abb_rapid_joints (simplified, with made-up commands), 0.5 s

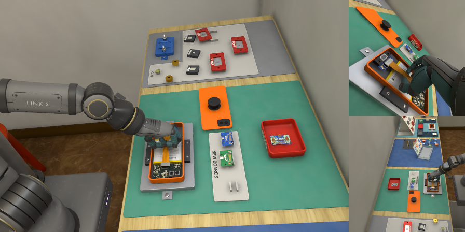R joints 24 -31 47 133 10 32 20, 380 146 27, 5 0 -100, 100 -1 5, 4, tips 15 27 90, 15 51 91, 6 36 60. Torso joints 376. Camera 493 -332 611, -12 70 -70, 99 3 -14
MoveAbsJ [24.3,-30.7,46.5,133.1,9.9,31.8,19.5], v10, fine, tool0;
g_MoveTo 3.9;
Set_thumb [14.5,26.8,90.3];
Set_index [15.2,50.5,91.2];
Set_middle [5.5,36.1,60.3];
Set_torso [375.9];

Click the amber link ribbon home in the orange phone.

MoveAbsJ [25.1,-29.9,47.6,133.3,9.5,30.7,20.1], v10, fine, tool0;
g_MoveTo 3.6;
Set_thumb [14.6,27.1,90.3];
Set_index [15.2,50.4,91.1];
Set_middle [5.5,36.2,60.2];
